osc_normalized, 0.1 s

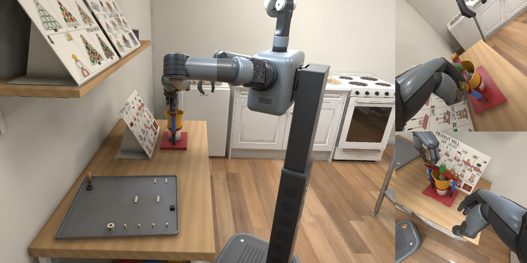R 514 -255 273, -32 13 -94, 83 51 -21, 40, tips 17 18 124, 26 75 125, 6 75 124, -15 75 121. L 560 53 226, 0 0 -100, -55 84 0, 19, tips 17 -26 123, 25 -64 125, 6 -60 124, -14 -42 56. Base. Camera -257 1271 739, 44 -81 -40, -87 -49 3

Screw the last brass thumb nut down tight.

[0.000, 0.000, 0.000, 0.000, 0.000, 0.000, 0.17, 0.000, 0.000, 0.000, 0.000, 0.000, 0.000, 0.000, 0.000, 0.000, 0.000, 0.000, 0.000, 0.000, 0.000, 0.000, -0.004, 0.006, -0.116, 0.91, 0.000, 0.000, 0.000, 0.000, 0.000, 0.000, 0.000, 0.000, 0.000, 0.000, 0.000, 0.000, 0.000, 0.000, 0.000]
